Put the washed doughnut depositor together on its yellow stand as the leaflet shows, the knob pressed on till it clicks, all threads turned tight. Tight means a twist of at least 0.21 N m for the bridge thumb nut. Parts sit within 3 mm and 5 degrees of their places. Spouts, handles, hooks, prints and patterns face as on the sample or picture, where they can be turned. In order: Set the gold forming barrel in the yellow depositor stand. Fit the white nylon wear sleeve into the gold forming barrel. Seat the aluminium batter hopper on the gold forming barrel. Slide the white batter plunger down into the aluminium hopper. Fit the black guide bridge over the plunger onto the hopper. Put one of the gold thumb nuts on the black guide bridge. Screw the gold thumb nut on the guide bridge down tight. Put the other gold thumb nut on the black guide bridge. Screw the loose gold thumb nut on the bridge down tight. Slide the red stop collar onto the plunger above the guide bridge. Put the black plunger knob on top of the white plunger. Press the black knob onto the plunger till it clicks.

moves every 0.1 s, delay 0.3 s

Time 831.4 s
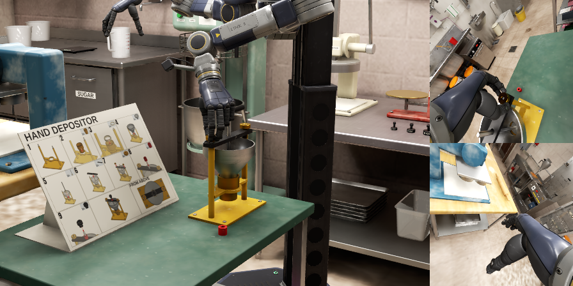C516 R424559818500600500403500475096t515488623i521606624m504606625r487607622l472604602e474537894 L499606649500600500486500599022t517472623i523435625m506436624r490460564l479461557e568524665

L501499500500542501500t499480494r500500497l500500498
L501499500500535501500e524498515
L501499500500521501500r500499497l500499498
hold
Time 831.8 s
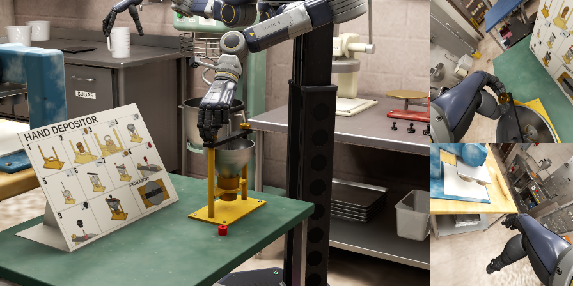C516 R424559818500600500403500475096t515488623i521606624m504606625r487607622l472604602e474537894 L500606649501600500554500584022t516472624i524435625m506436625r490460560l479460555e587524673

hold
Lr500499499l500499498
hold
hold
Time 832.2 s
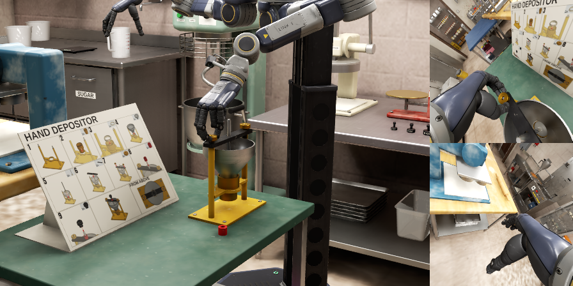C516 R424559818500600500403500475096t515488623i521606624m504606625r487607622l472604602e474537894 L500606649500600500569500572022t516472624i524435625m506436624r490459558l478459553e590524675

L501499499t499480494r500499499
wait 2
L501499499500499500500t499486496i499506499m500507498
L501499499500497500500t500496499i500502499m500502499
L501499499499493500500t500501500i500499500m500499500
L501499499500486500500t500502500i500497500m500498500
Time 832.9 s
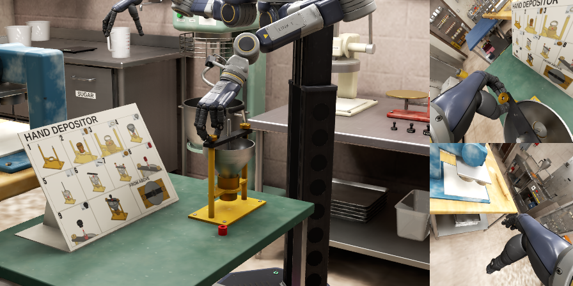C516 R424559818500600500403500475096t515488623i521606624m504606625r487607622l472604602e474537894 L500606649500600500569500573022t516472624i524436625m506436624r490458556l478459551e590524675

L501500500500473500500t500502500i500496500m500496500
L501500501500460500500i500498500m500497500e471512481
L500499501500453500500
L500499501500452500500t500501500i500499500m500498500r500501502l500501502e453511478
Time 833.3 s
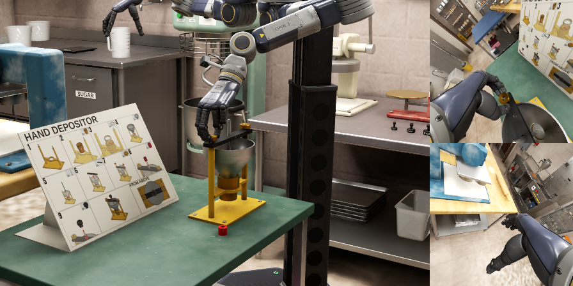C516 R424559818500600500403500475096t515488623i521606624m504606625r487607622l472604602e474537894 L500606648500600500555500583027t516476624i524433625m506435625r490458556l478459551e589526674

L500500501500452500500r500500503l500501504
L501499501499452499500r500500503e451513485
L501500502500452499500r500500502e455512489
L501500502501454499500t499497500i500501501m500501501r500502507l501501505e457496494
